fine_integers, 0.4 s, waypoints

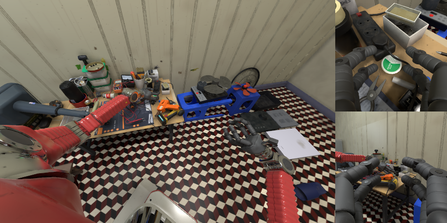R 633 -53 525, 14 94 30, 99 -16 3, 36, tips 18 -26 147, 18 26 147, -18 26 147, -18 -27 147. L 735 475 384, 84 -6 -54, -7 -100 0, 47, tips 18 32 146, 18 -32 146, -18 -32 147, -18 30 146. Camera 249 42 956, 53 35 -77, 55 -84 0
63334,-5331,52512,-10585,-9442,-14926,3646,1842,-2625,14702,1842,2621,14705,-1842,2621,14705,-1842,-2675,14707,73516,47528,38446,27279,-876,14867,4750,1842,3166,14644,1842,-3184,14631,-1842,-3201,14662,-1842,3044,14624

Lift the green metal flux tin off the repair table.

63336,-5326,52517,-10581,-9441,-14926,3657,1842,-2622,14707,1842,2607,14710,-1842,2608,14710,-1842,-2660,14710,74315,47109,38354,27290,-878,14846,4730,1842,3174,14642,1842,-3214,14634,-1842,-3184,14657,-1842,3246,14679
